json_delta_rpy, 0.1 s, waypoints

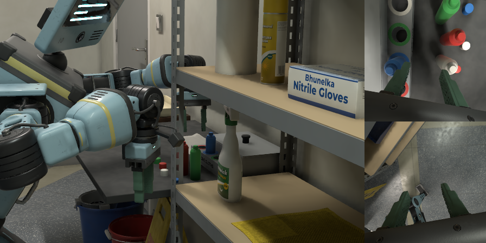R 342 -428 135, 1 -1 -100, -42 -91 0, 55. L 581 164 134, 0 -23 -97, -100 -1 0, 52. Base. Camera 197 -1641 576, 18 96 -22, 98 -19 1

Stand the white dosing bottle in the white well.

{"right": {"position": {"x": 0.7, "y": 0.3, "z": 0.1}}, "left": {"position": {"x": -29.6, "y": -6.8, "z": 0.0}, "rotation": {"roll": -0.5, "pitch": 0.0, "yaw": -0.1}}, "base": {"forward": -0.2, "left": 0.0, "turn_left": 0.0}}
